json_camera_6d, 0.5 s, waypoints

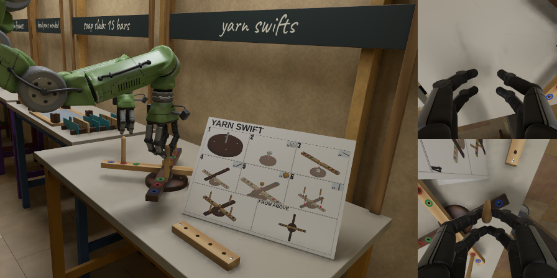R -137 38 938, -6 96 26, -51 20 -83, 8, tips 18 -12 146, 18 12 145, -18 4 145, -18 -5 145. L -343 -40 1322, -7 96 27, 40 28 -87, 34, tips 18 25 147, 18 -25 146, -18 -25 147, -18 25 146. Base. Camera 470, 7 -96 -27
{"right": {"position": [-0.137, 0.038, 0.938], "rotation": [0.856, 0.182, -0.484, -0.514, 0.200, -0.834], "gripper": 0.008, "thumb": [0.018, -0.012, 0.146], "index": [0.018, 0.012, 0.145], "middle": [-0.018, 0.004, 0.145], "ring": [-0.018, -0.005, 0.145]}, "left": {"position": [-0.343, -0.040, 1.322], "rotation": [0.912, -0.048, 0.407, 0.404, 0.276, -0.872], "gripper": 0.034, "thumb": [0.018, 0.025, 0.147], "index": [0.018, -0.025, 0.146], "middle": [-0.018, -0.025, 0.147], "ring": [-0.018, 0.025, 0.146]}, "base": [0.000, 0.000, 0.000]}

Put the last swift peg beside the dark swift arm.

{"right": {"position": [-0.166, 0.043, 0.960], "rotation": [0.855, 0.192, -0.481, -0.514, 0.200, -0.834], "gripper": 0.000, "thumb": [0.018, 0.016, 0.128], "index": [0.018, -0.028, 0.118], "middle": [-0.018, -0.033, 0.116], "ring": [-0.018, 0.033, 0.116]}, "left": {"position": [-0.343, -0.040, 1.322], "rotation": [0.912, -0.048, 0.407, 0.404, 0.275, -0.873], "gripper": 0.034, "thumb": [0.018, 0.025, 0.147], "index": [0.018, -0.026, 0.146], "middle": [-0.018, -0.025, 0.147], "ring": [-0.018, 0.026, 0.146]}, "base": [0.000, 0.000, 0.000]}
